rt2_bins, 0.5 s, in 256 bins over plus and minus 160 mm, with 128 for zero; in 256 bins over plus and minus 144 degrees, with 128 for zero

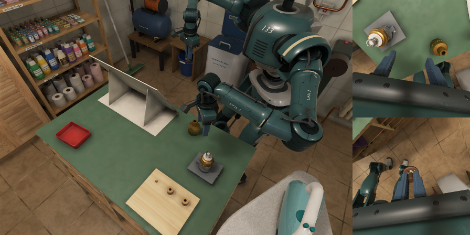R 372 -176 200, 0 -1 -100, 35 -94 1, 11. L 421 283 170, -1 1 -100, -1 -100 -1, 64. Base. Camera 628 775 805, -13 -65 -75, -98 19 1

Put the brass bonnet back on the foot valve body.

0 128 128 128 128 128 128 234 126 50 97 128 128 128 70 128 128 128
